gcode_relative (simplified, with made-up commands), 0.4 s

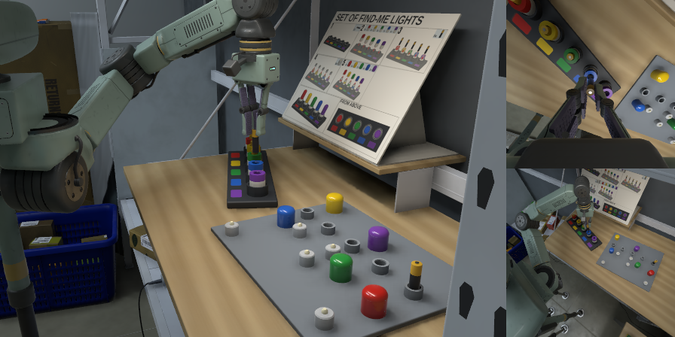R 623 97 139, 0 0 -100, 62 -78 0, 12. Base. Camera 426 -828 376, 19 92 -33, 98 -20 -1

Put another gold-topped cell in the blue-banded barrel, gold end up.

G91 G1 X-0.3 Y0.1 Z-5.4 A0.0 B0.0 C0.0 S7.6
